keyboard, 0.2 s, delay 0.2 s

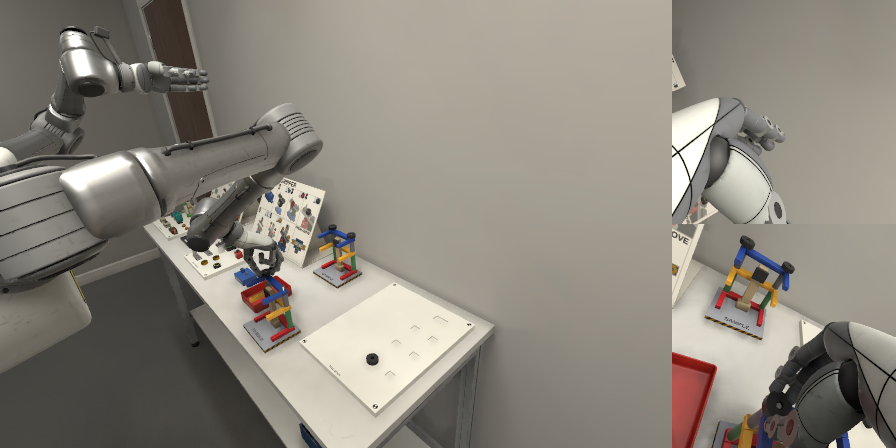R -251 518 842, 0 100 0, 93 0 36, 19, tips 16 32 134, 27 68 135, 7 67 135, -11 47 60. L -355 -10 952, 99 11 11, 12 -12 -99, 104, tips 9 10 133, 25 -112 135, 6 -113 135, -11 -113 131. Base. Camera 684, -4 42 91, 100 9 0

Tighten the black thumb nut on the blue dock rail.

R> f1 e10 x15
